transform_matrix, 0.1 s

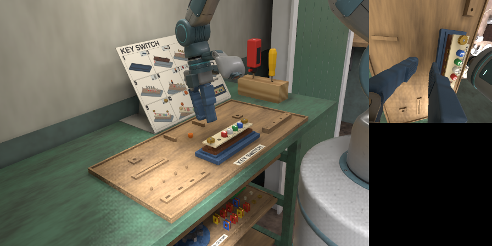R 527 84 77, -26 -5 -96, -95 -18 26, 29. Camera -243 485 442, 85 -35 -40, -41 -91 -6
matrix: 0.191 -0.947 -0.258 0.527 -0.981 -0.184 -0.054 0.084 0.004 0.263 -0.965 0.077; gripper: 0.029

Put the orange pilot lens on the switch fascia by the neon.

matrix: 0.276 -0.922 -0.272 0.545 -0.961 -0.265 -0.077 0.116 -0.001 0.283 -0.959 0.064
